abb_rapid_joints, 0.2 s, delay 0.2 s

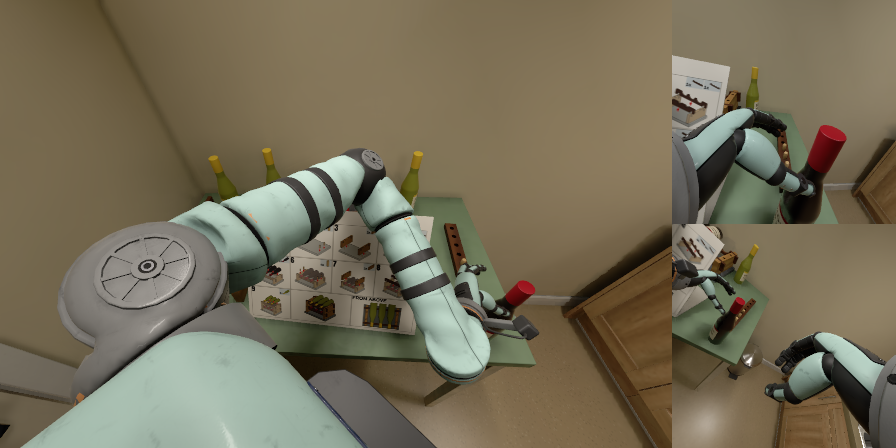R joints 49 104 -29 141 110 -70 59, 344 -259 352, 0 0 -100, 92 38 0, 26, tips 12 20 105, 20 59 105, 6 59 105. L joints 82 23 -102 117 143 133 -38, 436 -11 193, 68 -50 -53, -62 -78 -5, 76, tips 13 5 104, 20 -84 105, 5 -84 105. Torso joints 367. Base. Head 42 46. Camera 65 51 638, 50 46 -73, 67 -75 -2
T_ROB_R: MoveAbsJ [49.0,104.4,-28.8,140.6,110.1,-69.6,58.6], vmax, fine, tool0;
T_ROB_R: g_MoveTo 25.9;
T_ROB_R: Set_thumb [12.5,20.1,104.8];
T_ROB_R: Set_index [20.0,58.7,104.9];
T_ROB_R: Set_middle [5.5,58.6,105.2];
T_ROB_L: MoveAbsJ [82.4,23.4,-102.2,117.3,143.2,133.4,-38.5], vmax, fine, tool0;
T_ROB_L: g_MoveTo 76.3;
T_ROB_L: Set_thumb [12.6,5.0,104.3];
T_ROB_L: Set_index [20.5,-84.0,105.4];
T_ROB_L: Set_middle [5.3,-83.7,105.4];
Set_torso [367.0];
Set_base [0.0,0.0,0.0];
Set_head [41.7,45.8];

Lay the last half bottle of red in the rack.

T_ROB_R: MoveAbsJ [49.0,104.1,-28.9,140.6,109.9,-69.7,58.8], vmax, fine, tool0;
T_ROB_R: g_MoveTo 26.3;
T_ROB_R: Set_thumb [12.5,19.6,104.8];
T_ROB_R: Set_middle [5.5,59.1,105.1];
T_ROB_L: MoveAbsJ [81.9,14.5,-102.7,109.9,144.2,139.9,-36.0], vmax, fine, tool0;
T_ROB_L: g_MoveTo 76.2;
T_ROB_L: Set_middle [5.3,-83.8,105.4];
Set_head [41.6,45.8];
